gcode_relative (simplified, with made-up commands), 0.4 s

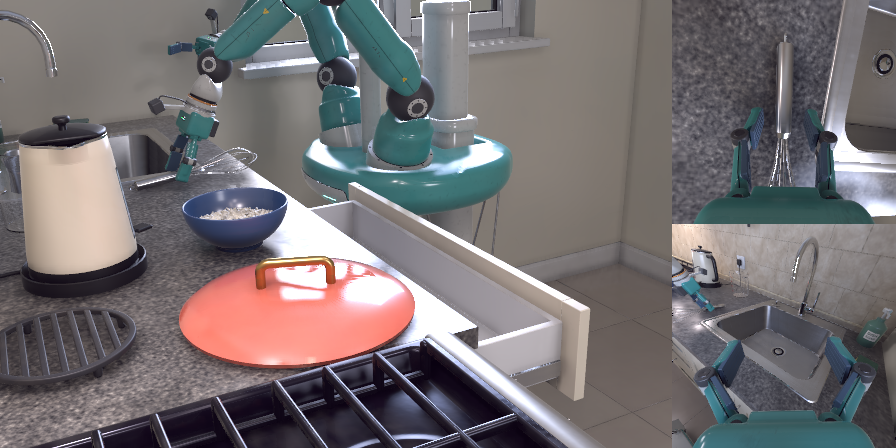R 427 -389 1115, 84 54 -7, 55 -81 20, 96. L 590 135 938, 42 -8 -91, 10 -99 14, 51. Camera 903 1650 1339, -38 -86 -33, -91 42 -5

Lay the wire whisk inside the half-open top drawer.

T2 G91 G1 X2.0 Y-0.3 Z-4.8
